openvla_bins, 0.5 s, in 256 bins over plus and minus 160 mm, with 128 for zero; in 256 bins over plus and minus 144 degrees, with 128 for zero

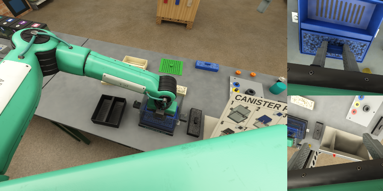R 382 -250 370, 0 56 83, 98 -16 11, 110. L 71 96 615, -1 56 83, 96 25 -16, 31. Base. Camera 633, 0 -56 -83

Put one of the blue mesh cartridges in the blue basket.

128 128 128 128 128 128 255 128 135 139 128 128 128 51 128 128 128
